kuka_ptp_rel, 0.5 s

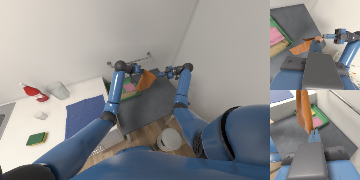R joints 29 36 80 60 -106 -87, 642 -314 1089, 38 75 -55, 92 -28 26, 2. L joints -25 39 91 29 -83 10, 640 -164 1157, 38 -71 -59, -52 -69 50, 2. Torso joints 711. Base. Head -10 52. Camera 104 -13 1630, 60 -11 -79, -17 -98 0

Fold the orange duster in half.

R: PTP_REL {A1 0.08, A2 -4.93, A3 0.89, A4 3.00, A5 3.69, A6 12.41}
R: GRIP(3.5)
L: PTP_REL {A1 0.02, A2 5.57, A3 -2.43, A4 -1.37, A5 -7.55, A6 7.86}
L: GRIP(3.3)
